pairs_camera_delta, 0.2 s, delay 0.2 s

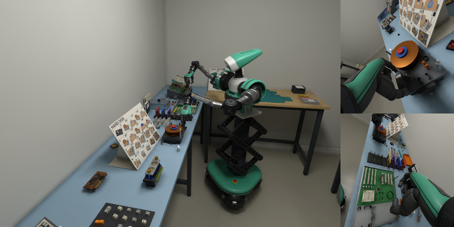R 194 -285 2155, 3 93 36, -69 28 -66, 20, tips 16 22 107, 17 72 108, 6 44 74, -10 40 66, -21 40 59. L 102 72 1636, 2 93 37, 25 -36 90, 35, tips 15 -12 124, 15 -81 126, 6 -45 65, -11 -42 57, -22 -42 52. Base. Camera 762, -2 -93 -37

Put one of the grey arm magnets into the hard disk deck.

R: position x=+0 y=+0 z=+0 grip=-1 thumb thumb_x=+0 thumb_y=+0 thumb_z=+0 middle middle_x=+0 middle_y=-1 middle_z=+0 ring ring_x=+0 ring_y=+0 ring_z=-1 little little_x=+1 little_y=+0 little_z=+0 | L: position x=+0 y=+9 z=+4 grip=-15 thumb thumb_x=+0 thumb_y=-7 thumb_z=+0 index index_x=+1 index_y=+7 index_z=-1 middle middle_x=+0 middle_y=+0 middle_z=+0 ring ring_x=+0 ring_y=+0 ring_z=+0 little little_x=+1 little_y=+1 little_z=+0 | base forward=+0 left=+0 turn_left=+0.0
